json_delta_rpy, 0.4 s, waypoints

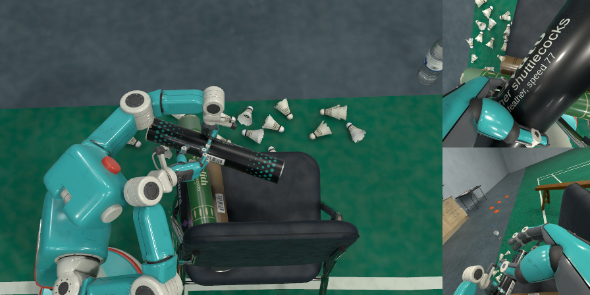R 357 98 996, 18 92 -34, 96 -24 -14, 20, tips 10 16 82, 15 46 83, 4 46 83, -7 26 44, -14 26 40. L 399 287 646, -28 -72 -63, -20 -60 78, 63, tips 11 9 81, 14 -64 82, 3 -64 83, -8 -64 81, -18 -65 70. Camera 355 -480 2087, 5 47 -88, 100 -6 2

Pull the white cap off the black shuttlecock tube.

{"right": {"position": {"x": -0.6, "y": -0.4, "z": 0.3}, "rotation": {"roll": 0.2, "pitch": -0.1, "yaw": 0.0}, "grip": 0.31, "thumb": {"thumb_x": -0.6, "thumb_y": 0.6, "thumb_z": -0.4}, "index": {"index_x": 0.3, "index_y": 0.4, "index_z": 0.7}, "middle": {"middle_x": -0.3, "middle_y": 0.3, "middle_z": 0.2}, "ring": {"ring_x": -0.2, "ring_y": 0.2, "ring_z": 1.2}, "little": {"little_x": 0.3, "little_y": 0.2, "little_z": -0.5}}, "left": {"position": {"x": 3.9, "y": -7.7, "z": 1.9}, "rotation": {"roll": -8.0, "pitch": 7.4, "yaw": 12.9}, "grip": 0.76, "thumb": {"thumb_x": -3.4, "thumb_y": -36.2, "thumb_z": -1.0}, "index": {"index_x": -0.8, "index_y": 30.0, "index_z": -3.0}, "middle": {"middle_x": 0.3, "middle_y": 14.4, "middle_z": -1.4}, "ring": {"ring_x": 0.8, "ring_y": 9.4, "ring_z": 0.4}, "little": {"little_x": 0.1, "little_y": 3.3, "little_z": 1.1}}}
